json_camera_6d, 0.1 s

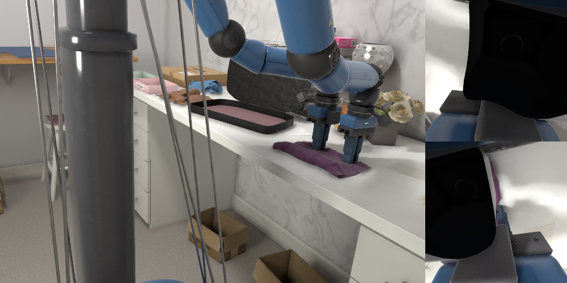R 383 46 1053, -9 95 31, 85 -9 52, 10. L 319 12 1142, -9 95 31, -85 9 -52, 9. Base. Camera 1126, 6 -94 -32
{"right": {"position": [0.383, 0.046, 1.053], "rotation": [-0.525, -0.304, 0.795, 0.847, -0.091, 0.524], "gripper": 0.010}, "left": {"position": [0.319, 0.012, 1.142], "rotation": [0.522, 0.304, -0.797, -0.849, 0.091, -0.521], "gripper": 0.009}, "base": [0.000, 0.000, 0.000]}

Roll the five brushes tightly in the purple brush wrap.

{"right": {"position": [0.381, 0.048, 1.053], "rotation": [-0.525, -0.304, 0.795, 0.846, -0.089, 0.525], "gripper": 0.007}, "left": {"position": [0.316, 0.014, 1.142], "rotation": [0.522, 0.305, -0.797, -0.848, 0.087, -0.522], "gripper": 0.006}, "base": [0.000, 0.000, 0.000]}
